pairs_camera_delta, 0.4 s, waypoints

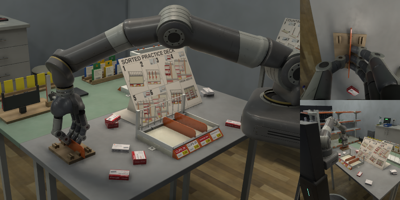R -284 137 1304, 1 91 42, 73 -30 62, 0, tips 0 -13 175, 30 9 177, 0 9 178, -30 9 178. Base. Camera 680, 3 -93 -37

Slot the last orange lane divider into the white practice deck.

position x=+0 y=-5 z=-2 thumb thumb_x=+0 thumb_y=+20 thumb_z=-10 index index_x=+0 index_y=-9 index_z=-4 middle middle_x=+0 middle_y=-11 middle_z=-5 ring ring_x=+0 ring_y=-10 ring_z=-5 | base forward=+0 left=+0 turn_left=+0.0
